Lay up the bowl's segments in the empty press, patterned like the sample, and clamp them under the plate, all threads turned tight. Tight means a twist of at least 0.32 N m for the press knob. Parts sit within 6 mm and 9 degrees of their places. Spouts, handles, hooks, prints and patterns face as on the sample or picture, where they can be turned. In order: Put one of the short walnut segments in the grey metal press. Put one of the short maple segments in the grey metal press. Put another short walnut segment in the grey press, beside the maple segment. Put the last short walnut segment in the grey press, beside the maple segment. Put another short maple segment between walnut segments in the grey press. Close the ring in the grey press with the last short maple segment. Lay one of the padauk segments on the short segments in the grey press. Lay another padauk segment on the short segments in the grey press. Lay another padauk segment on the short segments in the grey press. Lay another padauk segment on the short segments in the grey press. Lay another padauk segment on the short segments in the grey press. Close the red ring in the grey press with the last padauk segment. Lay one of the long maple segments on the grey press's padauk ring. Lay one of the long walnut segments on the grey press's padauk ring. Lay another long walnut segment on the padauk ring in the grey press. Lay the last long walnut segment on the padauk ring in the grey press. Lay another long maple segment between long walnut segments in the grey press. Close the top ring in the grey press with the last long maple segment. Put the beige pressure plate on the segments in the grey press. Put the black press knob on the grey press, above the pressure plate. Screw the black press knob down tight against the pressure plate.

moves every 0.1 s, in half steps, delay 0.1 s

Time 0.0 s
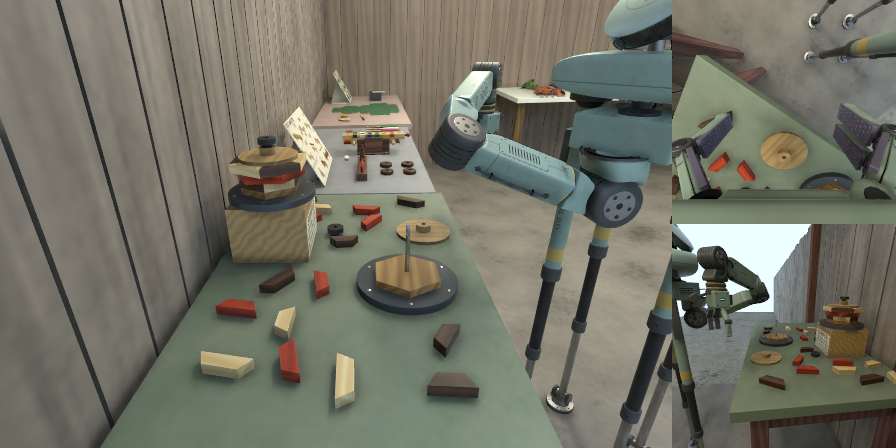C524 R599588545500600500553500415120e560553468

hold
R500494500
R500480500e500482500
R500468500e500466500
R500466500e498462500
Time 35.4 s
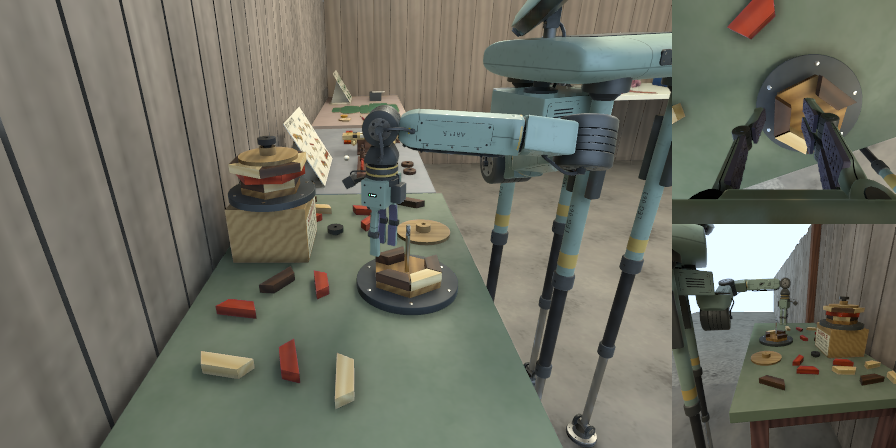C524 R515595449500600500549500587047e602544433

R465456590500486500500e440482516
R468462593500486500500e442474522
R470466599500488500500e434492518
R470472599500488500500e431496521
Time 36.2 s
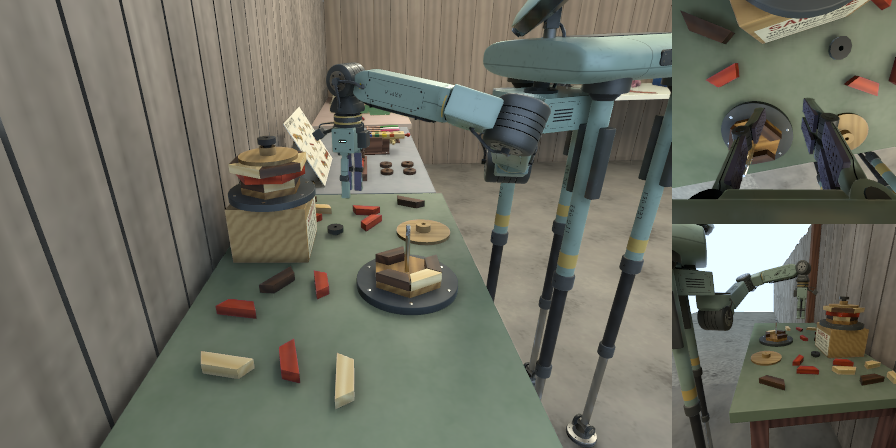C524 R501581491500600500532500595047e572540443

R466494600500488500500e425496546
R464496601500486500500e419510548
R462502599500486500500e424504557
R459506598503488501500
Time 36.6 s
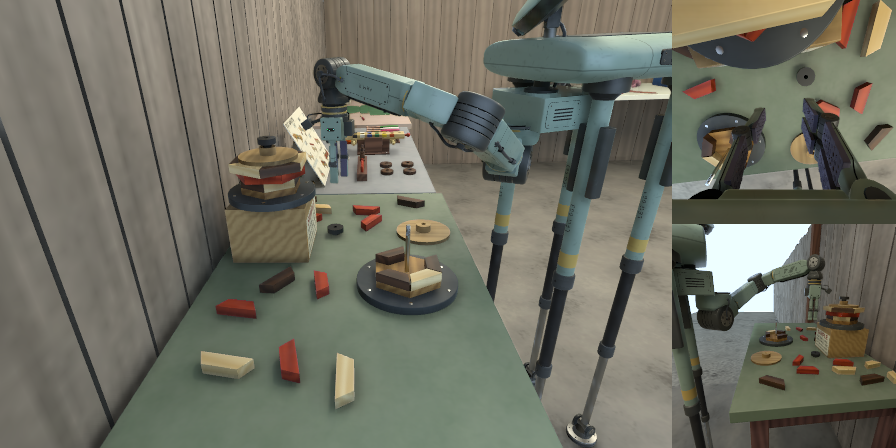C524 R493580513501600499522501598047e555539455

R455508597503488501500
R451512594501488502500
R449518593501488502500
R445522588501488502500
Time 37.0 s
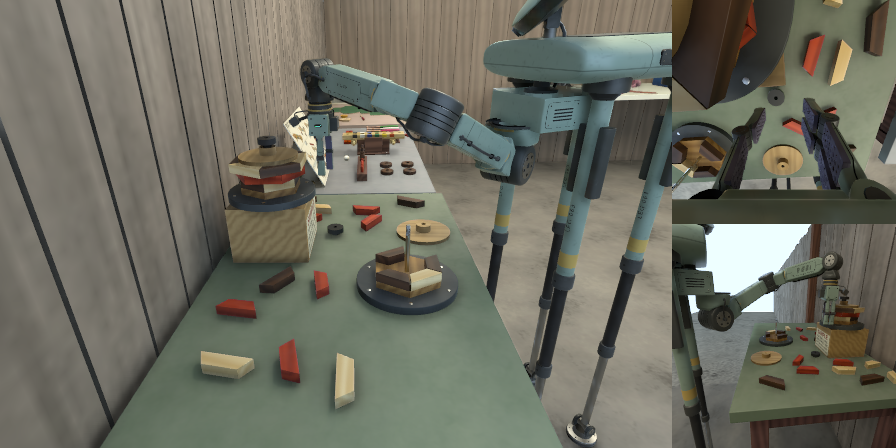C524 R483582534501600500513500599047e542538471

R439528584501488502500
R435534577501488502500
R432544569501488502500
R427552560501488502500
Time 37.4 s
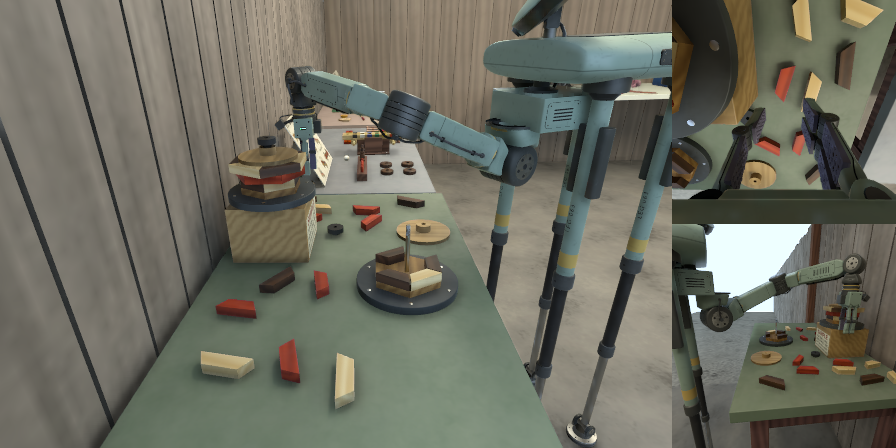C524 R470589552501600500503500600047e530543490

R423560547501488502500
R422568532501486502500
R425576515501486502500
R428582499501488502500
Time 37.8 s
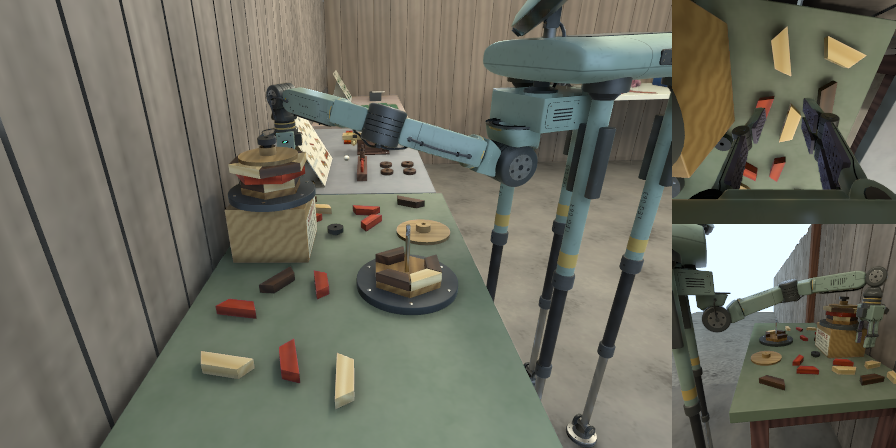C524 R454602562501600500493500600047e523554508

R441576486499490504500
R453566478499492504500
R468546479501494502500
hold
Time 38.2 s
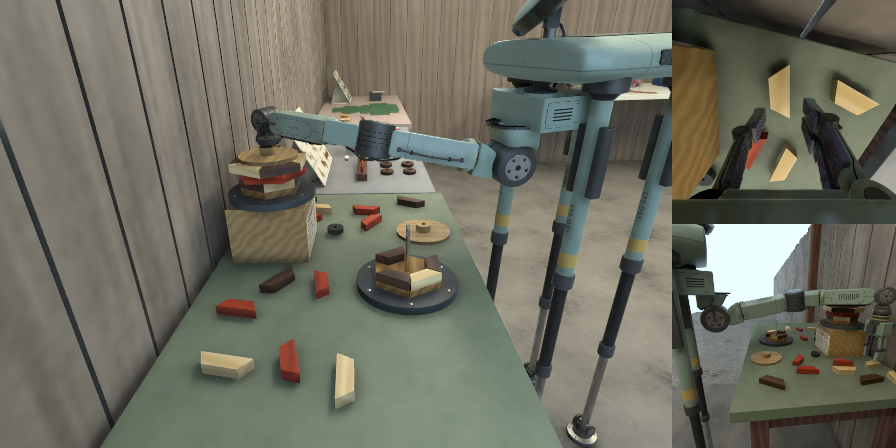C524 R443617560501600500486500599047e520563514

R496504495
hold
R499500498
hold
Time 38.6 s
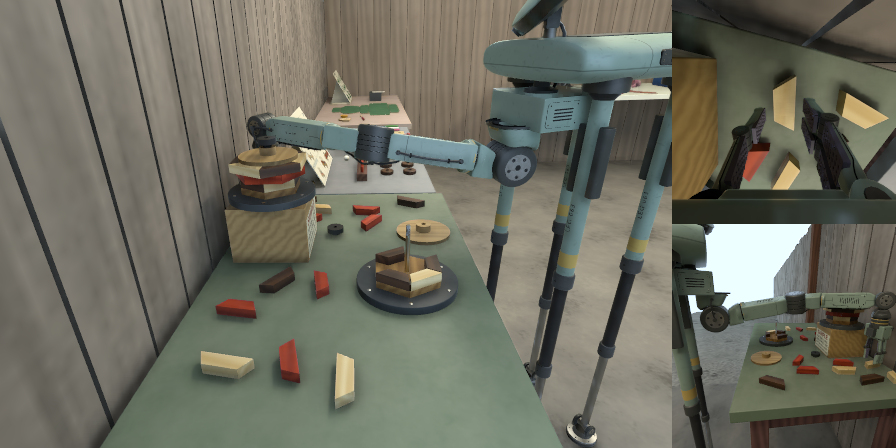C524 R442618559500600500485500599047e520563514

hold
R493502498499500504500
R489508497499498509500
R493520498498498507500
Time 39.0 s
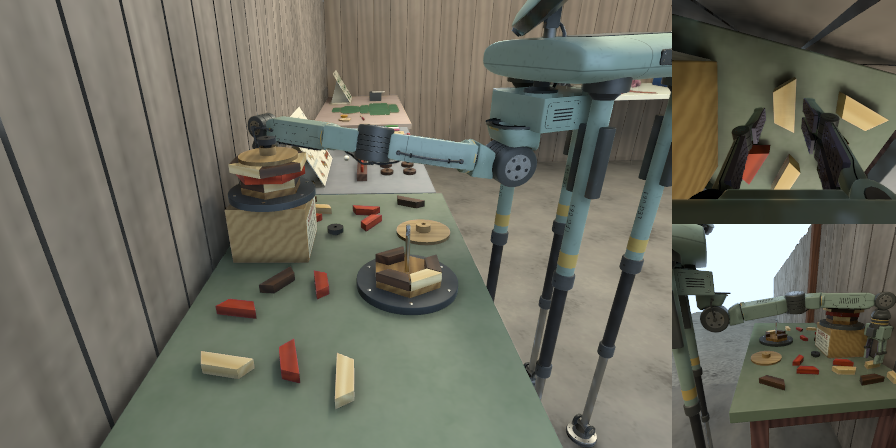C524 R441619558497600500485500599047e520563513

R498530501
R500528500
R500520500
R500510500
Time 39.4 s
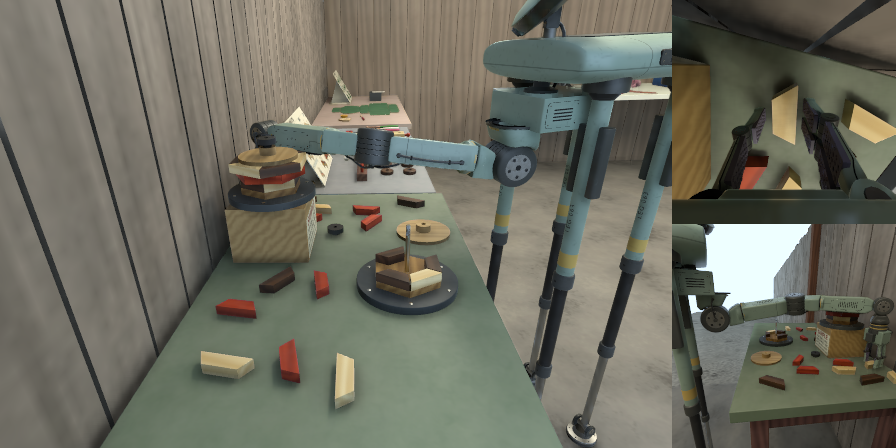C524 R440625559496600499484500599047e520565512

hold
hold
R500500500
hold
R500500500500500500474
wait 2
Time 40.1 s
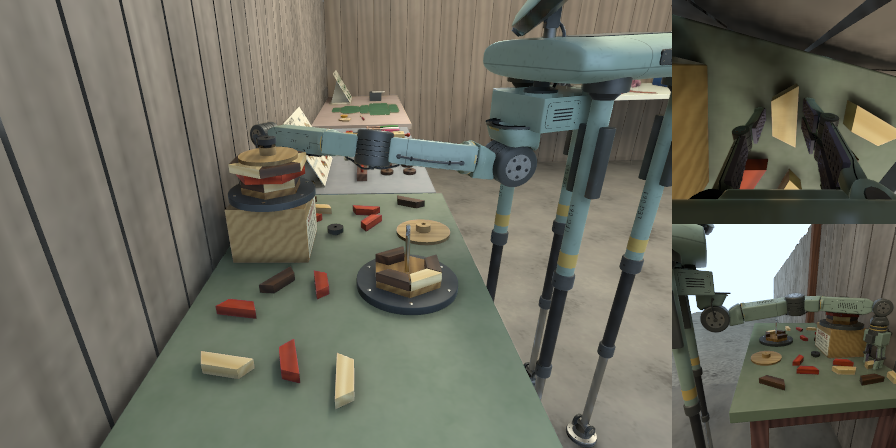C524 R440625559496600499484500599042e520565512

hold
hold
hold
hold
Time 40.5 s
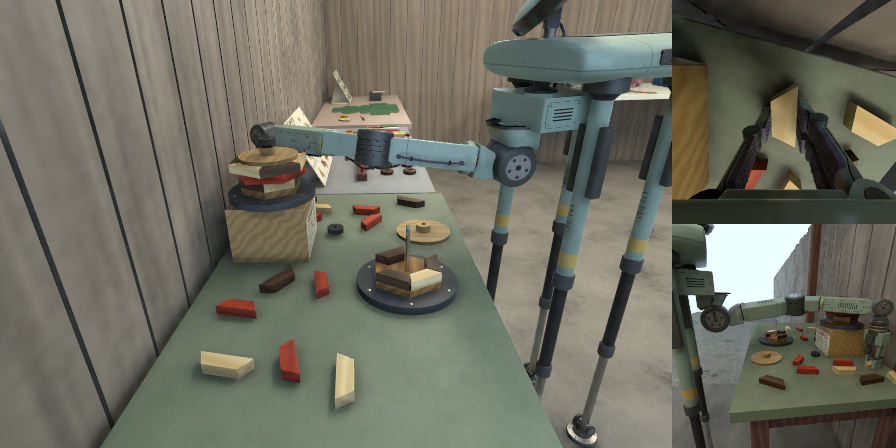C524 R440625559496600499484500599030e520565512

hold
R500486500
R500460500
R502450499501500497500
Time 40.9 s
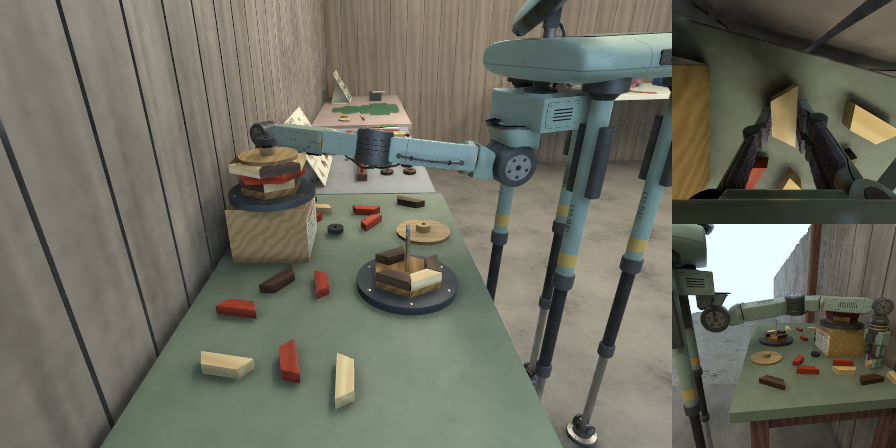C524 R440621559496600499484500599029e520563512

R509466501502500493500
R523482499501502491500
R544486492501506496500
R567484486500510500500
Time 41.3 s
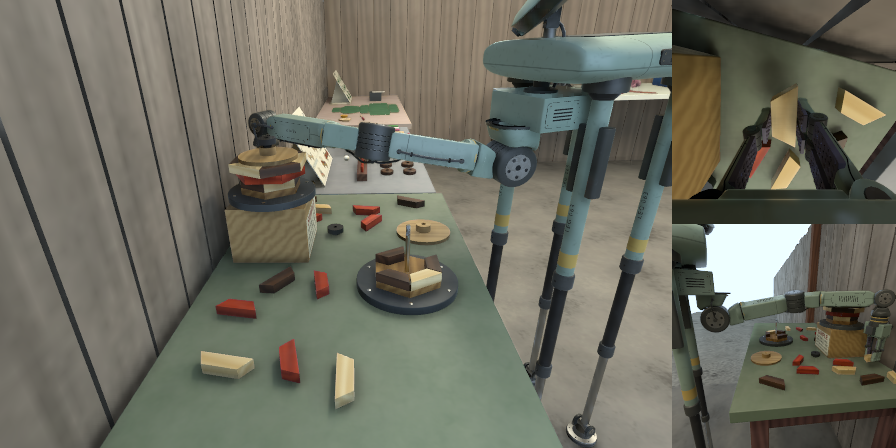C524 R445616558500600500486500599029e521560508

R592484484500514500500
R604488482501516497500
R607490475501516497500
R608490464499516496500
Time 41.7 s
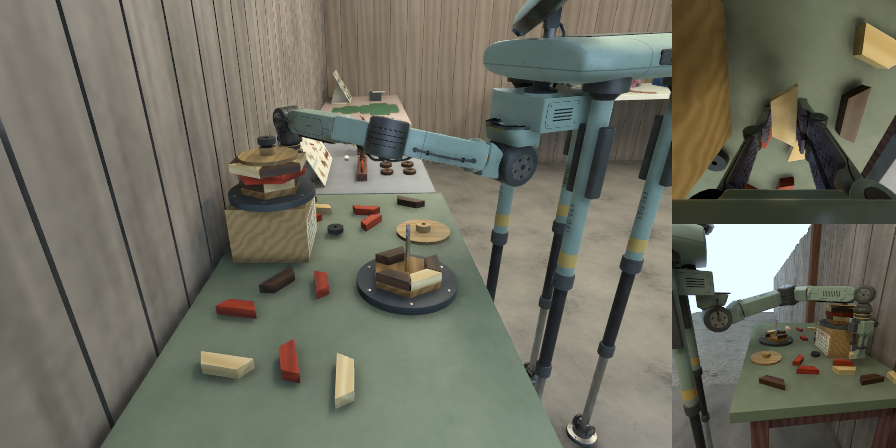C524 R466613554499600500497500600029e528553486

R603490455499518496500
R596492447501518497500
R588492437501516497500
R584494430499516496500e556512414
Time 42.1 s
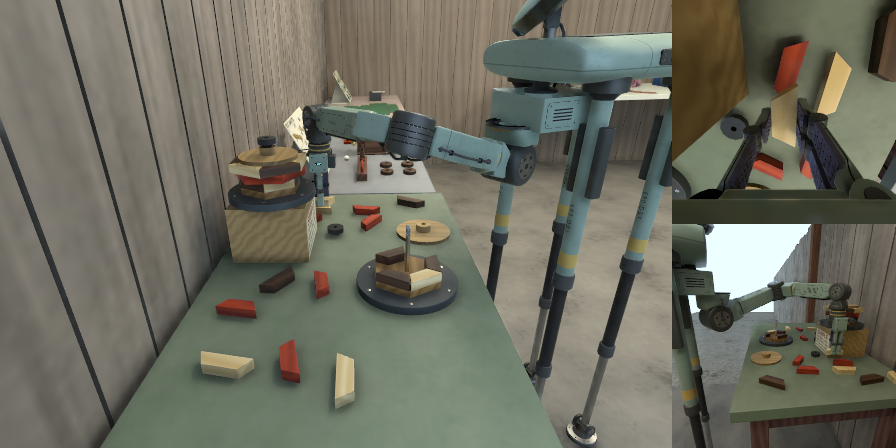C524 R487611542499600500510500600029e539548467

R580494425499516496500e556532414
R576494418499516498500e566526414
R570492413499516498500
R564492413499518498500
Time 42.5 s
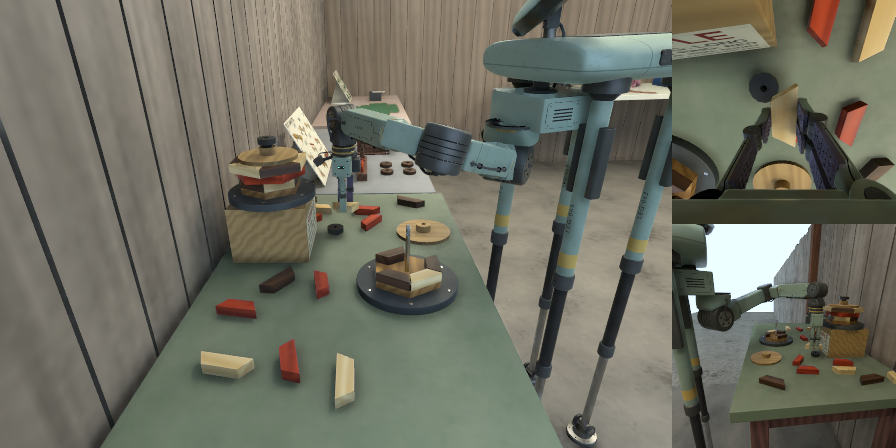C524 R504609525499600500522500598029e554552449

R561494410499518498500
R559494404499516498500
R556494403499516498500e604508444
R553496406499516498500e606508452
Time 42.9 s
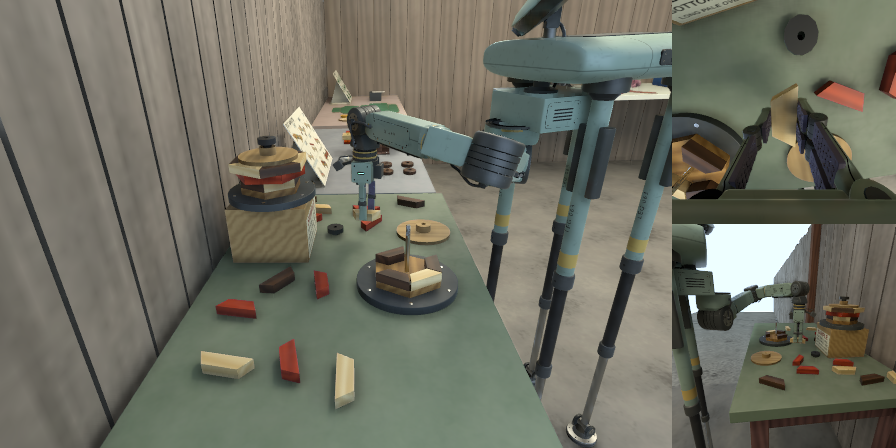C524 R516608505499600500534500594029e574555436

R554496402499516498500
R552496403499516498500
R549498401499518498500
R550502403499516498500
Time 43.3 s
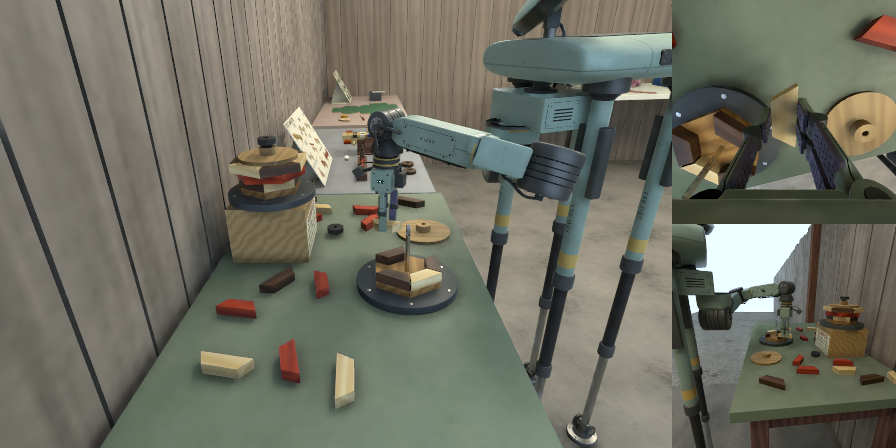C524 R528607484500600500545500589029e598560428

R554504402500516500500e611520490
R552506417500516500500e604500501
R548508435497512499500e592480509
R535508459497508499500e560486509
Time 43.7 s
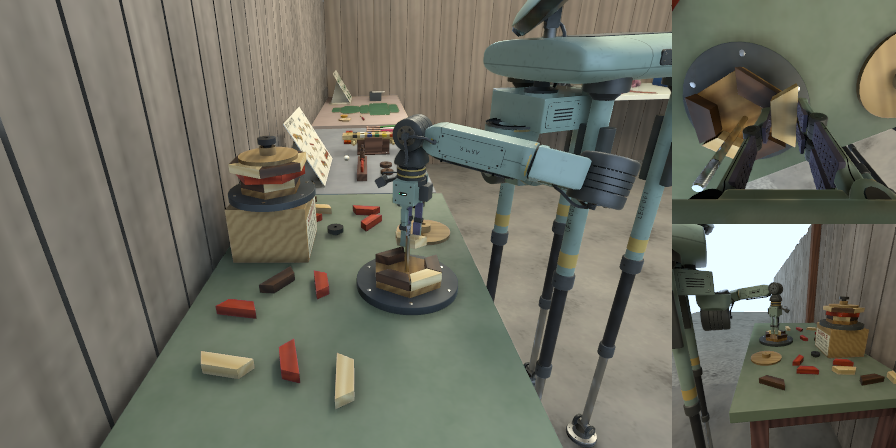C524 R539609466500600500555500584029e620561428

R515504482e525496504
hold
hold
hold
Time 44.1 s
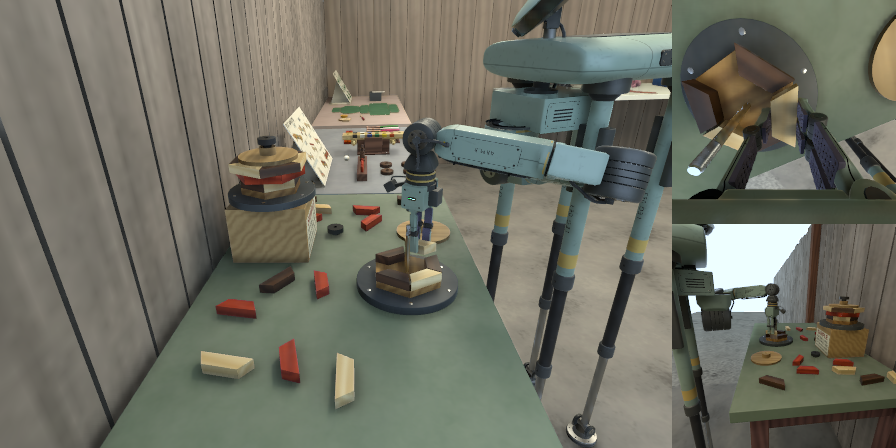C524 R541609464500600500556500583029e623560428

hold
R500502500504500505500
R500506500505500509500
R501520497504500505500
R502532499
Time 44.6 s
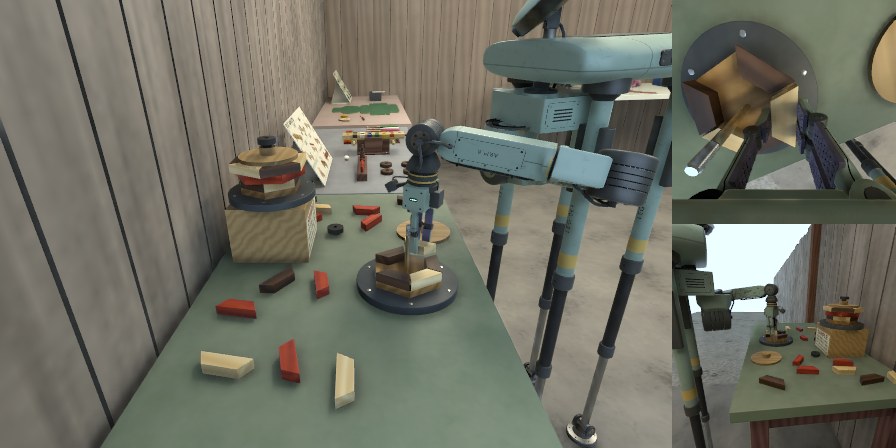C524 R541610463496600502556500583029e626564428

R500532500
R500522500
R500510500
hold
